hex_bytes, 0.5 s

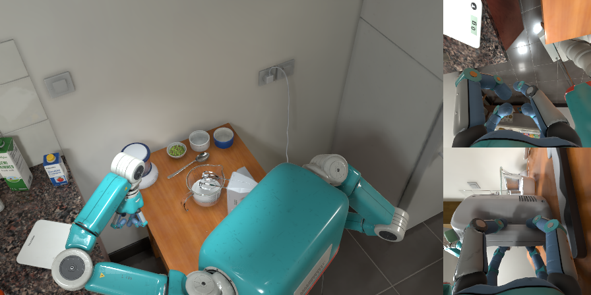R 94 1497 1014, -97 0 23, -17 71 -68, 44, tips 0 -30 122, 28 0 122, 0 28 122, -29 0 122. L -310 1180 742, -14 97 -20, 54 25 81, 6, tips 0 0 123, 19 0 91, 0 -19 91, -19 0 91. Base. Camera 1561, -2 75 66, 100 3 0

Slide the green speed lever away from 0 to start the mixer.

75A73A7FC7EB7F47EAC5A8007EF80D80080080080080180E7F980080E800800800800800800F3A800800800800800800800800800800800800800800800
